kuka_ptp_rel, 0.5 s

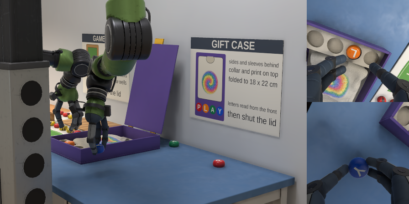R joints -58 -25 104 17 -106 31, 155 -60 88, 12 9 -99, 88 46 15, 31, tips 0 -25 145, 12 24 147, -12 24 146. L joints -28 -26 106 -34 -102 -57, 253 200 103, 1 1 -100, -9 100 1, 43, tips 0 30 145, 12 -30 147, -12 -29 147. Torso joints 835. Base. Camera -824 -1128 454, 75 64 -16, 65 -76 0

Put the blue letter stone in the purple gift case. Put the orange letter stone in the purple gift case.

R: PTP_REL {A1 -0.95, A2 9.43, A3 -7.19, A4 -0.10, A5 -3.28, A6 -0.48}
R: GRIP(16.1)
L: PTP_REL {A1 21.29, A2 0.92, A3 3.30, A4 -5.09, A5 7.74, A6 -15.01}
